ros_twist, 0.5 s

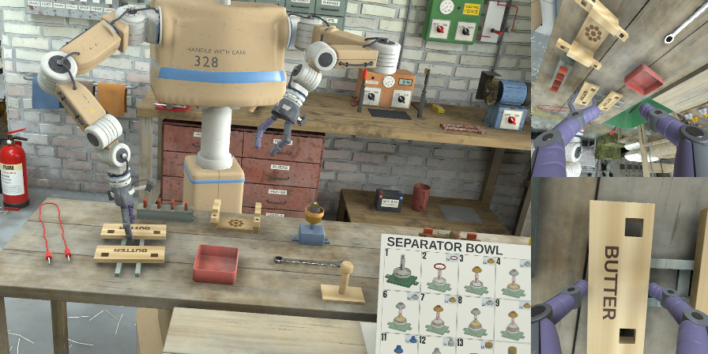R 309 -299 25, 3 20 -98, 99 -15 0, 67, tips 0 -44 146, 0 40 147. L 335 73 280, 22 -50 -83, 91 42 -1, 46, tips 0 32 146, 0 -31 146. Base. Camera 1776 -400 812, -88 29 -38, 28 96 9

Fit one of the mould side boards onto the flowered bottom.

right_twist: {linear: {x: 0.002, y: 0.012, z: 0.062}, angular: {x: 0.05, y: -0.13, z: 0.10}}
right_gripper: {position: 0.049}
right_thumb: {thumb_x: 0.000, thumb_y: 0.045, thumb_z: -0.010}
right_index: {index_x: 0.000, index_y: -0.067, index_z: -0.020}
left_twist: {linear: {x: 0.003, y: -0.005, z: -0.007}, angular: {x: 0.00, y: 0.00, z: 0.00}}
left_gripper: {position: 0.046}
left_thumb: {thumb_x: 0.000, thumb_y: 0.000, thumb_z: 0.000}
left_index: {index_x: 0.000, index_y: 0.000, index_z: 0.000}
cmd_vel: {linear: {x: 0.000, y: 0.000}, angular: {z: 0.000}}
